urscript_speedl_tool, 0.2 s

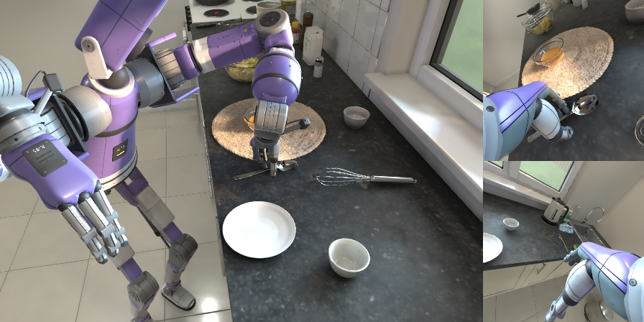R -220 375 332, 0 100 0, 81 0 -59, 96, tips 15 -12 123, 21 106 124, 4 106 125, -13 107 122. L 67 636 754, 11 98 -18, 25 -20 -95, 27, tips 15 -25 124, 24 -67 125, 7 -67 125, -10 -40 66. Camera 654, -1 63 78, 100 2 0

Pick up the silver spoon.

speedl(in_tool([0.000, 0.000, 0.000, 0.00, 0.00, 0.00]), a=5) # right
rq_move(0) # right
set_thumb([0.000, 0.000, 0.000]) # right
set_index([0.000, 0.000, 0.000]) # right
set_middle([0.000, 0.000, 0.000]) # right
set_ring([0.000, 0.000, 0.000]) # right
speedl(in_tool([0.003, 0.006, -0.016, 0.00, 0.00, 0.00]), a=5) # left
rq_move(182) # left
set_thumb([0.000, 0.000, 0.000]) # left
set_index([0.000, 0.000, 0.000]) # left
set_middle([0.000, 0.000, 0.000]) # left
set_ring([0.000, 0.000, 0.000]) # left
